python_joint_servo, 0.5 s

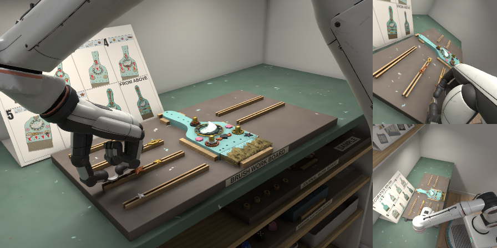R joints -2 24 95 -63 96 98, 588 -111 837, 0 0 -100, -39 -92 0, 6, tips 25 47 155, 26 85 157, 9 64 89, -14 61 80, -31 60 72. Torso joints 369. Base. Camera 183 320 1205, 44 -80 -41, -89 -46 -4
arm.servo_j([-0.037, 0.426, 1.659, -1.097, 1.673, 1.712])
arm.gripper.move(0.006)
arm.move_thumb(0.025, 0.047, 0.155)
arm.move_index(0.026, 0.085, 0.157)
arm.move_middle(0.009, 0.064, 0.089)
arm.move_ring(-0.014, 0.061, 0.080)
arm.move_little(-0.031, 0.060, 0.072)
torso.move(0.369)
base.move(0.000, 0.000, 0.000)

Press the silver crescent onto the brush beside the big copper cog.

arm.servo_j([0.002, 0.366, 1.698, -1.108, 1.677, 1.677])
arm.gripper.move(0.000)
arm.move_thumb(0.025, 0.053, 0.152)
arm.move_index(0.027, 0.079, 0.155)
arm.move_ring(-0.014, 0.062, 0.079)
arm.move_little(-0.030, 0.060, 0.072)
